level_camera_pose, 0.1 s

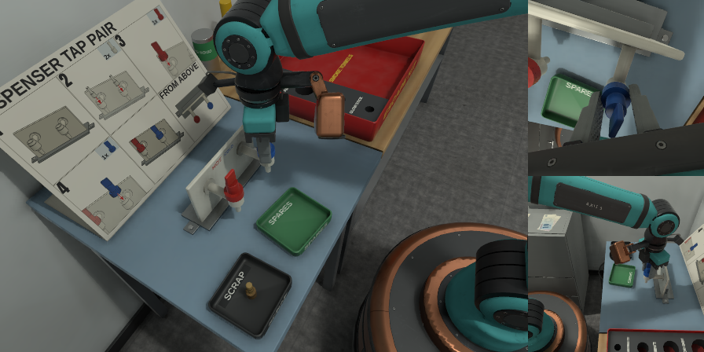R -34 473 439, 0 100 0, 4 0 100, 32. Camera 577, -6 78 62, 100 8 0
R491618360500600500504500600032

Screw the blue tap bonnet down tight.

R491618360500600500513500599000
